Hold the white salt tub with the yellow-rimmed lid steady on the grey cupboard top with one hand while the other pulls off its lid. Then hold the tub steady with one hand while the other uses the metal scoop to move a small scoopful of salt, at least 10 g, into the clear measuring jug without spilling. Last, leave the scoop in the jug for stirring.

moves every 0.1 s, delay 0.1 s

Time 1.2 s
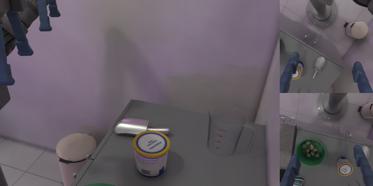C532 R432565384500600500494500600124e405525309 L431564458500600500494500600124e427535534

hold
R502502500500501501500 L502502499500499500500
R505505501500503502500 L505505497500496500500
R511512502500506504500 L511510494500492500500
R517519503500510507500 L517516491500487500500
R525528504501514510500 L525524487500481500500
R532535506501518513500 L532531484500476499500
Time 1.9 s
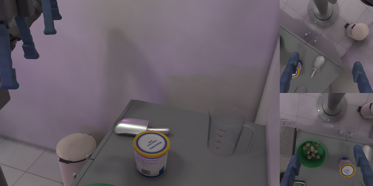C532 R435567384497600500498500600124e408527310 L433566457500600500488500599124e429536532

R537540507502520515500 L537536481501472499500
R540543507503522515500 L540538479500470499500
R541544507504522515500 L541539478500469499500
R541544508505523515500 L542539478500469499500
R541544509507523515500 L542539479500469499500
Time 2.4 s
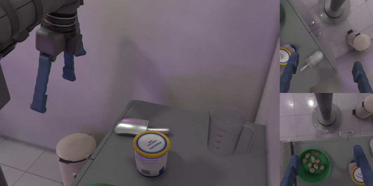C532 R451585387475596508529500596124e422539314 L449582448500600501448499585124e440543526

R541544509508523514500 L542540479500469499500
R541544508509523513500 L542540478500468499500
R542544509509523512500 L541539478500468499500
R542545508510523512500 L541537477500468499500
R542545508512523512500 L542536476500469499500
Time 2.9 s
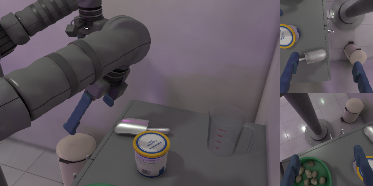C532 R467602390461588527557500582124e433558316 L466597440500600502417499556124e450552517

R542547507513524511500 L543533474500469498500
R543548506514524510500 L544531472500469498500
R543549506515525509500 L543529471500468499500
R543550506516525508500 L543528471500468499500
R543551505516525507500 L543527471500469499500e516522460
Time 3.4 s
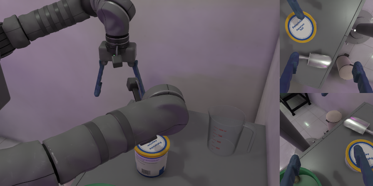C532 R485622394461573555582500557124e438580317 L484612429500600503401499512124e459561504

R543550504517525506500 L542525471501470499500
R540546503516523505500 L539523474500472499500
R535539502514521503500 L533520477500476499500
R527530502511516502500 L525515483500482499500
R519520502507512501500 L518510488500488499500
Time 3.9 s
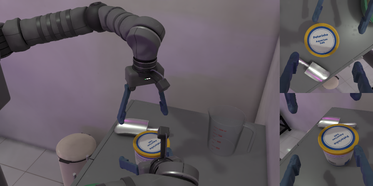C532 R504645395480552583597501523124e437602318 L503624416498600503407499464124e464569487

R512511501504507500500 L511505493500493499500
hold
R502501500
hold
hold
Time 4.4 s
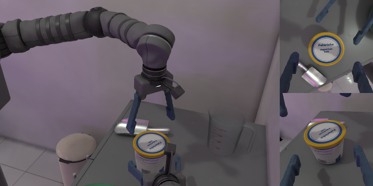C532 R509650396489546588599500512124e436608319 L507627413498600503411500454124e465571481

R500503504 L500506499
R500507510 L501513499
R499513518 L501524499
R499516524500501500500 L502531499
R498518528 L501534499
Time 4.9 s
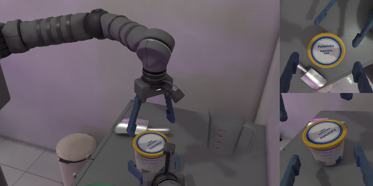C532 R509652399489546588599500512124e436610321 L508631412498600503411500454124e465573481

R497517531 L500533500
R496517531 L500528500
R496516530 L500523500
R497514525 L500517500
R498510519 L500511500
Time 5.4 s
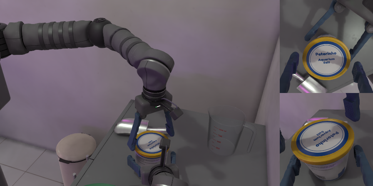C532 R508660411490546588599500511124e437615327 L508644412498600503411500454124e466581482

R499505511 L500506500
hold
hold
R500500500501500500474 L500500500500500500481
hold
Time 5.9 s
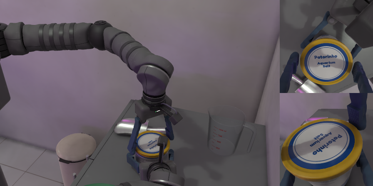C532 R507662416490546588599500511124e437617329 L508647412498600503411500454124e466583482

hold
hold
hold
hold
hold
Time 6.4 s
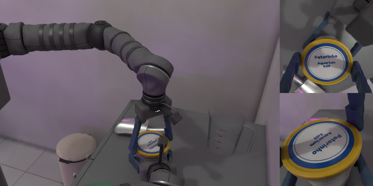C532 R507662416490545589599500511109e437617329 L508647412498600503411500454115e466583482

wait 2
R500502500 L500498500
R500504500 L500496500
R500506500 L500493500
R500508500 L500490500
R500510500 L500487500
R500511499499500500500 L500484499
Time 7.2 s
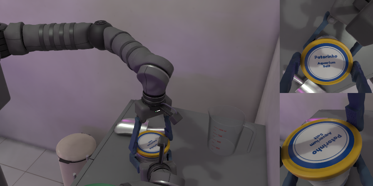C532 R508662417490545589599500511106e437617330 L508646412498600503411500454115e466582482

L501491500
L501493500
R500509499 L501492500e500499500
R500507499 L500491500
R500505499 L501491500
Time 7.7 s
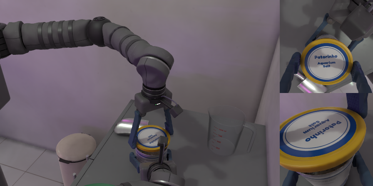C532 R508662417490545589599500512106e438617330 L508641412498600503411500454116e466579482

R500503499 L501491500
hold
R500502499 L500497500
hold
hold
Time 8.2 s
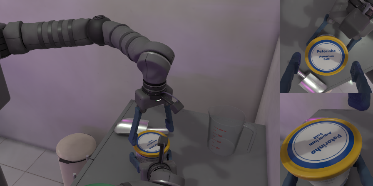C532 R508662416490546588599500512106e438617330 L508638412498600503411500454116e466578481

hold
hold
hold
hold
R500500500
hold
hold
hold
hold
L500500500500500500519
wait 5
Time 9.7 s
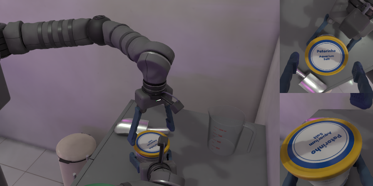C532 R508662416490546588599500512106e437617330 L508638412498600503411500454124e466578481

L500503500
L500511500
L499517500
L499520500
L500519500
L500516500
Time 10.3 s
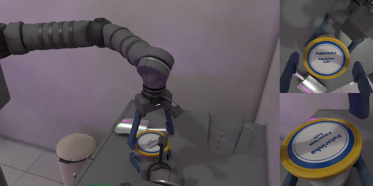C532 R508662416490546588599500512106e437617330 L508642412498600503411500454124e466581482

L500512500
hold
hold
hold
L500500500500500500481
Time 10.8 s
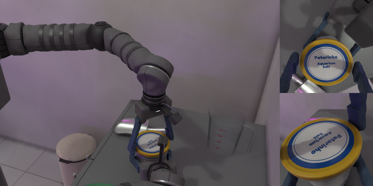C532 R508662416490546588599500512106e437617330 L508647412498600503411500454124e466583482

hold
hold
hold
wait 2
L500499500
L500497500
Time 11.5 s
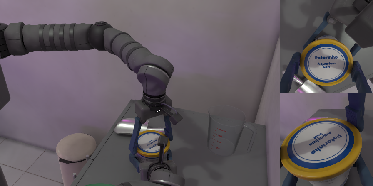C532 R508662416490546588599500512106e437617330 L508647412498600503411500454115e466583482

L500494500
L500490500
L500487500
L500485500
L499484500
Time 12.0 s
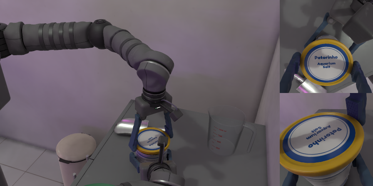C532 R508662416490546588599500512106e437617330 L508644412498600503411500454115e466581482

L500484500
L500486500
hold
hold
hold
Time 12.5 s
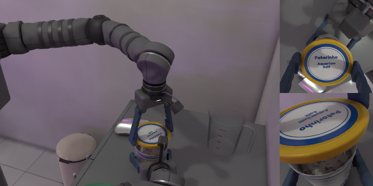C532 R508662416490546588599500512106e438617330 L508638412498600503411500454115e466577481

hold
R500500500500500500507 L502500506500499500500
L504501515500497500500
L508503529500494500500
L511506542500492500500
L514507553500490500500
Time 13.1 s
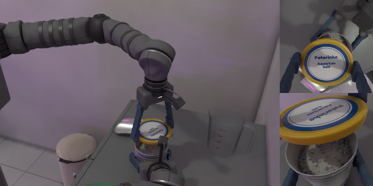C532 R508662416490546588599500511107e437617330 L510639418498600503413500450115e466578485

L515507559500488500500e493508544
L516508562500488500500
L516511562500488500500
L518517560501488500500
L519522558501488500500
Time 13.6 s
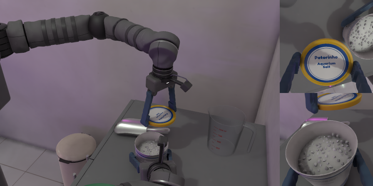C532 R508662416490546588599500511108e437617330 L516642444498600502423500436115e463581503

L520528555501488500500
L520532554500489500500
L520533551500490499500
L519533546500491499500
L515531536500493499500
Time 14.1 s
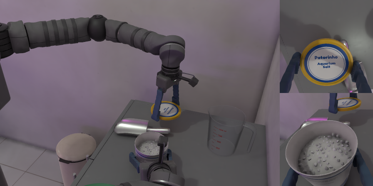C532 R508662416490546588599500511108e437617330 L524653465497600502434499425115e459587513

L510529526501495500500
L506526514501497499500
L503524506
L501521501
L500519500
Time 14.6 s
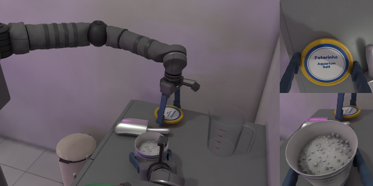C532 R508662416490546588599500511108e437617330 L529667476497600503440500420115e458593515

L500515500
L500511500499500500510
hold
hold
hold
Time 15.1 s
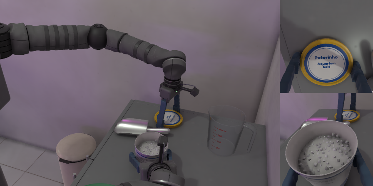C532 R508662416490546588599500511108e437617330 L529671476498600502439500420115e458596515

hold
hold
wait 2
L500497500
L499492500
L499482498501499500500
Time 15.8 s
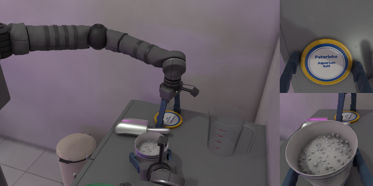C532 R508662416490546588599500512108e437617330 L529672476498600502439500420124e458596515

L498474494501497500460
L495470484503492498460
L491470474505487498460e504488493
L486474463507481496460
L483478455509477496460
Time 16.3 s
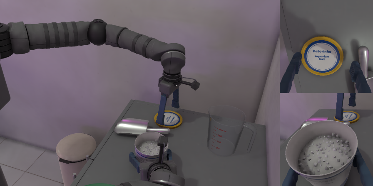C532 R508662416490546588599500512108e437617330 L528663473499600504444502417113e458591514

L481483455509476496460
L482487459509478497500
L485491470507483498500
L490493479505488499500
L494496489
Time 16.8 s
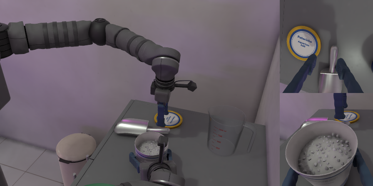C532 R508662416490546588599500512108e438617330 L520655455501599516474516405047e462587504

hold
hold
hold
L501505500
L501510500
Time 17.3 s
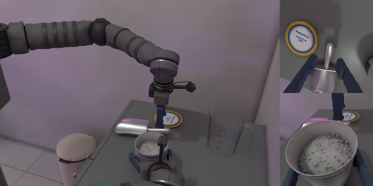C532 R508662416490546588599500512108e438617330 L518653451500598519481519404044e463586501

L501519500
L501525501
L501529501
L501527502500501500500
L500523502
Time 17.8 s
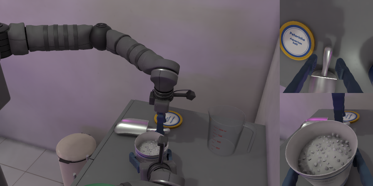C532 R508662416490546588599500512108e437617330 L519662451500598519481519404044e463591501

L500518502
L500514501
L500509501
L500505500
hold
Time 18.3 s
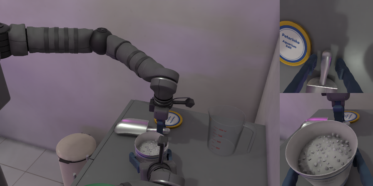C532 R508662416490546588599500512108e437617330 L519669452500598519480519404044e463595501

L500501500
L500500500500500500460
L500500500500500500460
L500500500500500500460
hold
L500500500500500500460
L500500500500500500479
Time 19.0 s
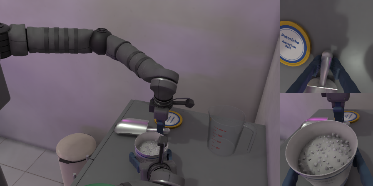C532 R508662416490546588599500512108e437617330 L519669452500598519480519404015e463596501

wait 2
L500496500
L500491500
L500481500500500501500
L500472499500501502500
L502463493500504501500
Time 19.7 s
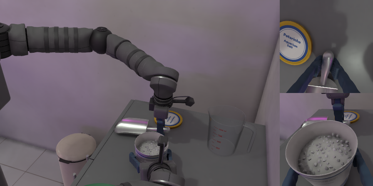C532 R508662416490546588599500512108e437617330 L519667452500598519480519404014e463594501

L502458486500508500500
L504457476500515497500e503477489
L504459468499520495500
L504462460498524493500
L502463456497527491500
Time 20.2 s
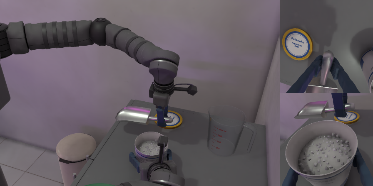C532 R508662416490546588599500512108e438617330 L520650445505598518466519408014e464584498

L500464456496528490500
L496464457495529491500
L493464460494529492500
L490465463493529492500
L488464467492529493500
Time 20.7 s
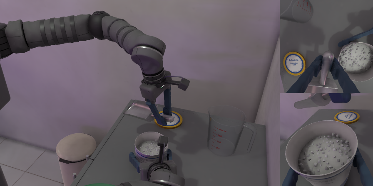C532 R508662416490546588599500512108e438617330 L519634427524597507434521428014e464577496

L485465471491529493500
L484465476491529494500
L482465479491529495500
L480466483490529496500
L478468485490529497500e494507520
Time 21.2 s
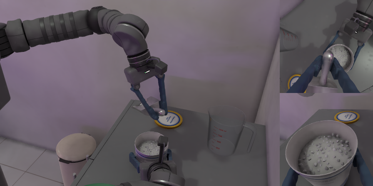C532 R508662416490546588599500512108e437617330 L513619414532593482411523459014e462575502

L475473486489529498500
L473478486489529499500
L470483485489529500500
L468487485489529500500
L467489486489529501500
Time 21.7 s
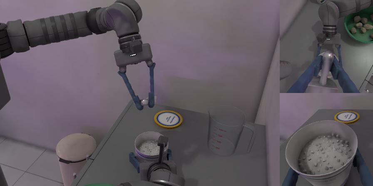C532 R508662416490546588599500512108e437617330 L502608408521587456403522497014e460579510

L468491488490529502500
L471491491490529504500
L474492493490529505500
L476493496490529505500
L479493498491528506500
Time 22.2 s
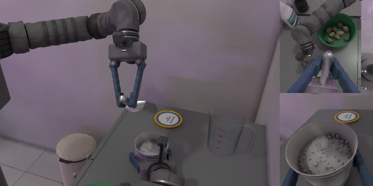C532 R508662416490546588599500511108e437617330 L489604403495579439409522535014e459585513

L483493500492528506500
L487494501492528507500
L491494502493529508500
L494495503494528508500
L497494502495526507500
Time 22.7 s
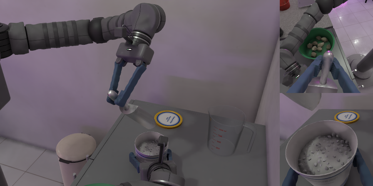C532 R508662416490546588599500511108e437617330 L482601403461568438429520567014e462587506

L498495502496522506500
L500496501497516505500
L500498501498511503500
hold
hold
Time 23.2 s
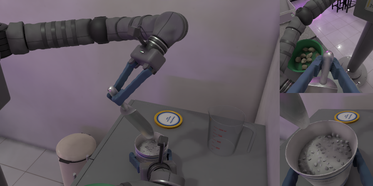C532 R508662416490546588599500511108e437617330 L481599404438560450450519585014e465582494

hold
hold
L502505501501501502500
L505510501502503505500
L508518502503504509500
L510523502502504510500
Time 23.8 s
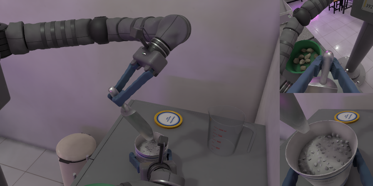C532 R508662416490546588599500512108e438617330 L482601404435559452452517586014e465581491

L510524502501502510500
L509523502500501508500
L507521502
L506519502
L506517502
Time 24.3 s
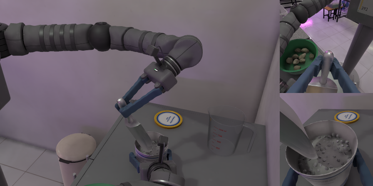C532 R508662416490546588599500511108e438617330 L486610405426550455454510588014e466584482

L506516502500500499500
L506516501
L506516502
L506516502
L506517502500500499500
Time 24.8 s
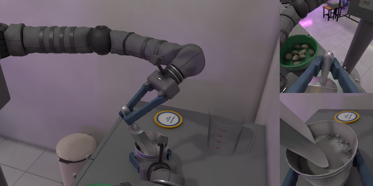C532 R508662416490546588599500512108e438617330 L488616405426550455454510588014e466587480

L506519502501500498500
L505520501501500497500
L502519501502500494500
L499519500503500491500
L496518500504499487500
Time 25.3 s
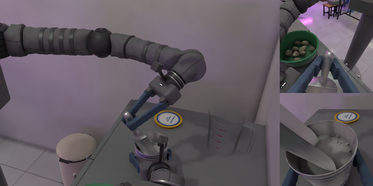C532 R508662416490546588599500512108e438617330 L490622406427551456454511588014e466588479

L495517500505499485500
L494515500505499483500
L493513499505499483500
L491510498504500483500
L489507497504500484500
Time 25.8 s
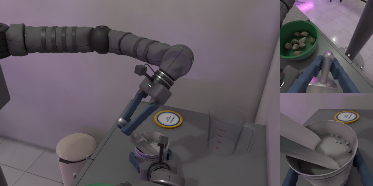C532 R508662416490546588599500511108e438617330 L486627405440568459457515589014e466589489

L488504497504500486500
L486501496504500488500
L486499496503500489500
L485497496503500489500
L485496496503500489500
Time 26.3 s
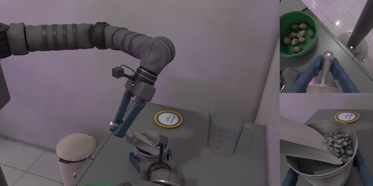C532 R508662416490546588599500512108e438617330 L481628404456582464460518590014e464588496

L485496496503499488500
L486497496503499487500
L486497496504500486500e499495505
L486496496504500484500
L486495496505500482500
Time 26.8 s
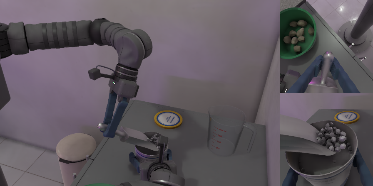C532 R508662416490546588599500512108e438617330 L475627402471590467463521590014e464585500

L487495497505500480500
L488495497506500479500
L490496498505500482500
L493497498504500485500
L496498499
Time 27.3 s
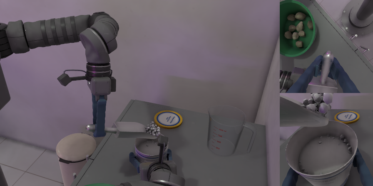C532 R508662416490546588599500512108e438617330 L469625401498597475469524592014e464579499

hold
hold
L500500500500500499500
hold
hold
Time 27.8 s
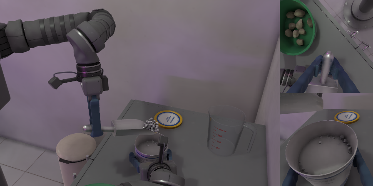C532 R508662416490546588599500512108e437617330 L468625400505597476471524593014e464576498

hold
hold
hold
hold
hold
